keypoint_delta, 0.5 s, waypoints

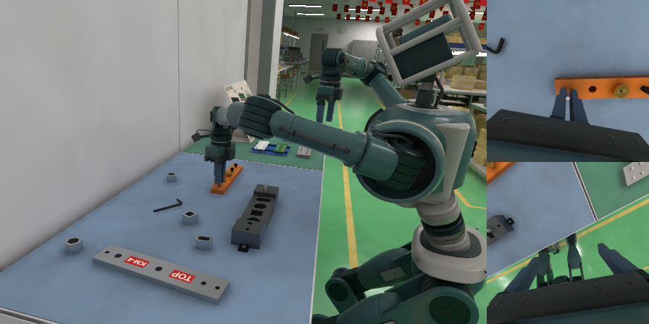R 293 231 1140, 0 100 0, 49 0 87, 110. L -56 417 1014, -1 100 -1, 49 1 87, 9. Base. Camera 458, 2 33 94, 100 -5 0

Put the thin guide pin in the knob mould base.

L504446490495501493503501508 B500500500
